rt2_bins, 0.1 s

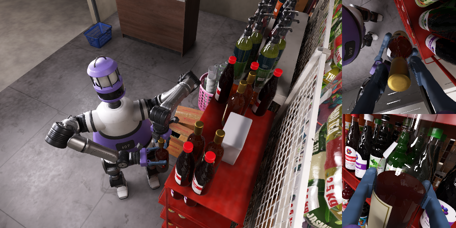R 402 186 1282, 18 98 0, 98 -18 0, 72. L 398 181 1406, 0 0 -100, 81 58 0, 38. Camera 928 51 2326, -58 19 -79, 30 95 1

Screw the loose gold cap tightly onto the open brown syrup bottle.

0 128 128 128 128 128 128 96 128 128 127 128 128 128 255
